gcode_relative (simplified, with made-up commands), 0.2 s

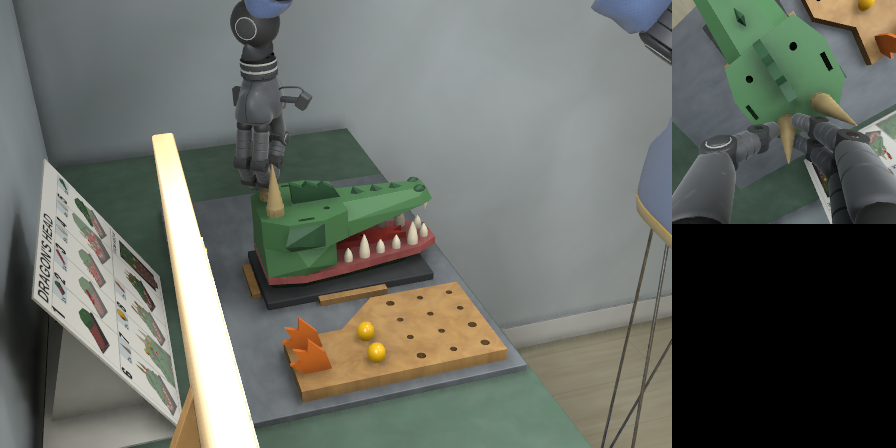R 835 -173 205, 0 -1 -100, 49 87 -1, 14, tips 0 -17 177, 15 19 178, -15 20 178. Base. Camera 870 1090 809, -10 -87 -49, -99 13 -3

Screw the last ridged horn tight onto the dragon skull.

G91 G1 X0.2 Y0.0 Z0.3 A0.0 B0.0 C0.0 S0.0
M100 (thumb) 0.0 11.8 -6.4
M100 (index) 0.0 -8.5 -4.4
M100 (middle) 0.0 -14.4 -4.9
